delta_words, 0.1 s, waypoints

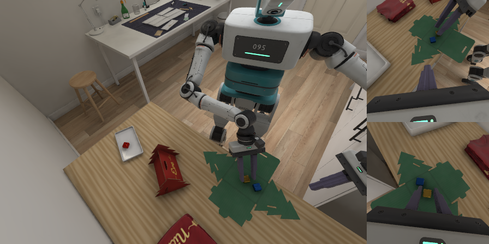R 208 730 267, 8 84 -54, -99 0 -15, 39. L 420 672 202, -53 85 -3, -6 -1 100, 0. Base. Camera 775, -7 78 62, 100 9 0

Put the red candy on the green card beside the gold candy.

R left 5 up 20 away 2 tipaway 0 L up 1 tipaway 0 B500500500
